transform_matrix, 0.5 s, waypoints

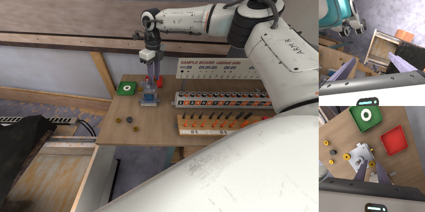R 584 -225 137, 0 0 -100, 44 -90 0, 34. L 318 305 345, 0 0 -100, 0 100 0, 128. Base. Head -26 50. Camera 139 -34 489, 57 -29 -77, -45 -90 0
right matrix: 0.899 0.439 0.002 0.584 0.439 -0.899 0.000 -0.225 0.002 0.001 -1.000 0.137; gripper: 0.034
left matrix: -1.000 -0.001 0.000 0.318 -0.001 1.000 -0.001 0.305 0.000 -0.001 -1.000 0.345; gripper: 0.128
base: 0.000 0.000 0.000
head: -0.462 0.874

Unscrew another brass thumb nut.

right matrix: 0.819 -0.574 0.000 0.584 -0.574 -0.819 -0.001 -0.225 0.001 0.001 -1.000 0.136
